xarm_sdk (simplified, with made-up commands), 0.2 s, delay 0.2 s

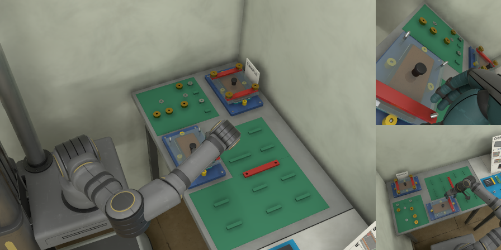R 437 -33 881, -1 -7 -100, 23 97 -7, 30, tips 12 18 105, 18 61 106, 3 60 106. Base. Camera 89 -765 1923, 23 62 -75, 94 -35 0
arm.set_servo_cartesian([436.8, -32.9, 880.8, -175.8, 0.2, 166.8])
arm.set_gripper_position(316)
arm.move_thumb(12.4, 17.9, 104.6)
arm.move_index(18.1, 60.5, 105.5)
arm.move_middle(2.9, 60.4, 105.7)
base.move(0.0, 0.0, 0.0)

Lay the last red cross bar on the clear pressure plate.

arm.set_servo_cartesian([472.1, -46.2, 878.7, -176.8, 0.2, 136.0])
arm.move_thumb(12.3, 18.1, 104.6)
arm.move_index(18.0, 60.6, 105.5)
arm.move_middle(2.8, 60.7, 105.6)
